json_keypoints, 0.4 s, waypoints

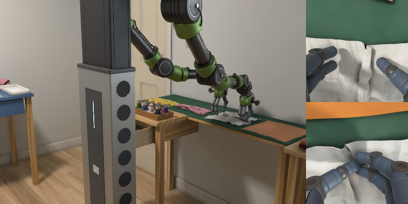R 722 -102 795, -1 0 -100, -100 4 1, 0, tips 0 -5 140, 12 6 142, -12 3 144. L 718 77 811, -1 0 -100, 100 1 -1, 57, tips 0 38 145, 12 -37 147, -12 -37 146. Base. Camera -815 -1128 1337, 62 74 -24, 77 -64 0
{"right": {"points": [722.6, -102.0, 915.3, 731.9, -102.3, 795.3, 711.9, -101.6, 795.4], "thumb": [0.0, -5.0, 140.3], "index": [11.5, 5.7, 142.4], "middle": [-11.5, 3.5, 144.3]}, "left": {"points": [719.4, 77.3, 930.8, 756.3, 77.3, 810.3, 679.0, 76.2, 811.4], "thumb": [0.0, 37.7, 145.5], "index": [11.5, -36.7, 146.7], "middle": [-11.5, -36.9, 146.5]}, "base": [0.0, 0.0, 0.000]}

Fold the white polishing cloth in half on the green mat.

{"right": {"points": [722.5, -102.0, 915.0, 731.9, -102.4, 795.0, 711.9, -101.7, 795.1], "thumb": [0.0, 13.5, 129.2], "index": [11.5, -5.8, 136.5], "middle": [-11.5, -14.7, 133.9]}, "left": {"points": [720.1, 77.2, 921.2, 757.1, 77.2, 800.6, 679.7, 76.1, 801.7], "thumb": [0.0, 37.7, 145.4], "index": [11.5, -36.9, 146.7], "middle": [-11.5, -37.1, 146.4]}, "base": [0.0, 0.1, 0.000]}
